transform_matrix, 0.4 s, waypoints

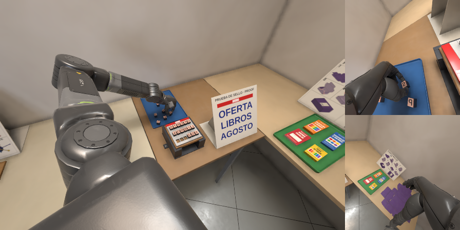R 538 -216 647, 0 0 -100, 100 0 0, 96, tips 15 -12 123, 21 106 124, 4 106 125, -13 107 122, -28 104 102. L 389 536 29, 0 0 -100, -98 -18 0, 7, tips 15 -31 124, 15 -63 125, 7 -43 74, -10 -40 66, -22 -40 59. Base. Head 52 47. Camera 41 66 624, 42 54 -73, 79 -61 0
right matrix: 0.000 1.000 0.001 0.538 1.000 0.000 -0.002 -0.216 -0.002 0.001 -1.000 0.647; gripper: 0.096; thumb: 0.015 -0.012 0.123; index: 0.021 0.106 0.124; middle: 0.004 0.106 0.125; ring: -0.013 0.107 0.122; little: -0.028 0.104 0.102
left matrix: 0.179 -0.984 -0.001 0.389 -0.984 -0.179 0.001 0.536 -0.001 0.001 -1.000 0.029; gripper: 0.007; thumb: 0.015 -0.031 0.124; index: 0.015 -0.063 0.125; middle: 0.007 -0.043 0.074; ring: -0.010 -0.040 0.066; little: -0.022 -0.040 0.059
base: 0.000 0.000 0.000
head: 0.912 0.812

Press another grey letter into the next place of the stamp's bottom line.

right matrix: 0.000 1.000 0.002 0.539 1.000 0.000 -0.001 -0.216 -0.001 0.002 -1.000 0.647
left matrix: 0.179 -0.984 -0.001 0.389 -0.984 -0.179 0.000 0.535 -0.001 0.001 -1.000 0.041; gripper: 0.000; thumb: 0.016 -0.039 0.122; index: 0.017 -0.053 0.123; middle: 0.007 -0.043 0.072; ring: -0.010 -0.040 0.063; little: -0.021 -0.040 0.057
